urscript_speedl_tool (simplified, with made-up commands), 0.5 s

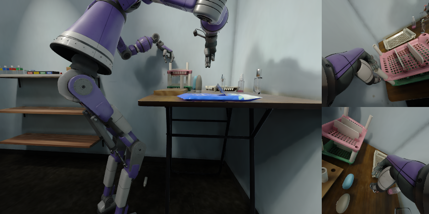R 285 -111 912, 0 100 0, 36 0 93, 24, tips 15 27 124, 24 66 125, 7 66 125, -10 40 66. L 67 -191 1308, 5 100 -1, -99 5 -12, 25, tips 15 -26 125, 23 -65 125, 6 -68 125, -10 -40 66. Base. Camera 806, 0 16 99, 100 0 0

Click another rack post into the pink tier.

right: speedl(in_tool([0.000, 0.000, 0.000, 0.00, 0.00, 0.00]), a=5)
right: rq_move(191)
right: set_thumb([0.000, 0.000, 0.000])
right: set_index([0.000, 0.000, 0.000])
right: set_middle([0.000, 0.000, 0.000])
right: set_ring([0.000, 0.000, 0.000])
left: speedl(in_tool([0.004, -0.007, -0.063, 0.00, 0.00, 0.00]), a=5)
left: rq_move(167)
left: set_thumb([0.000, 0.000, 0.000])
left: set_index([0.001, -0.003, 0.001])
left: set_middle([0.000, -0.002, 0.002])
left: set_ring([0.000, 0.000, 0.000])
set_base([0.000, 0.000, 0.000])
